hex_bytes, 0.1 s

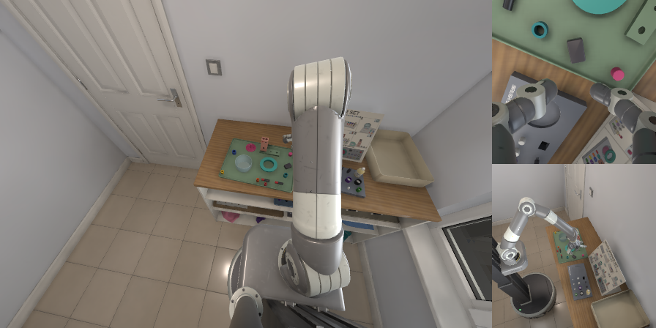R 275 722 554, 0 100 4, -16 -4 99, 36, tips 0 -31 176, 30 124 157, 0 28 178, -30 122 159. Base. Camera 1724, 0 83 56, 100 0 0

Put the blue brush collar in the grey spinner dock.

90E8897F47FE809813C38800800800800800800800800800800800800800800800
